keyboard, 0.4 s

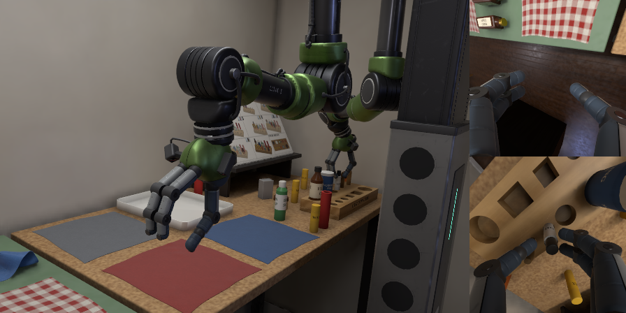R 408 325 1485, -4 100 -3, -94 -5 -33, 29, tips 0 -23 145, 12 23 146, -12 23 146. L -69 224 558, -32 86 -40, 53 52 67, 60, tips 0 39 145, 12 -38 146, -12 -38 146. Base. Camera 1226, 1 19 98, 100 -6 0

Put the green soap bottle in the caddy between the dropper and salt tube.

R> a16 r55 s6 q1
